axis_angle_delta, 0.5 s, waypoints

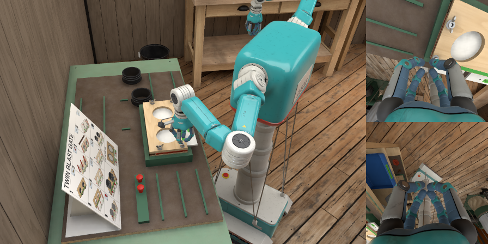R 288 -399 213, 0 0 -100, -99 11 0, 11, tips 0 -15 121, 9 0 121, 0 9 121, -10 0 121. L 176 483 163, -1 0 -100, 97 26 -1, 18, tips 0 16 123, 15 0 123, 0 -16 123, -16 0 123. Base. Camera -357 1322 1135, 40 -63 -67, -84 -55 2

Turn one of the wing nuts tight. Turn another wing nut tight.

right position: 0.2 0.0 -0.1; gripper: 0.6; thumb: 0.0 0.2 0.0; index: -0.1 0.0 0.0; middle: 0.0 -0.1 0.0; ring: 0.1 0.0 0.0
left position: 0.1 0.0 0.0; gripper: 1.9; thumb: 0.0 0.0 0.0; index: 0.0 0.0 0.0; middle: 0.0 0.0 0.0; ring: 0.0 0.0 0.0
base: -1.9 0.0 0.0
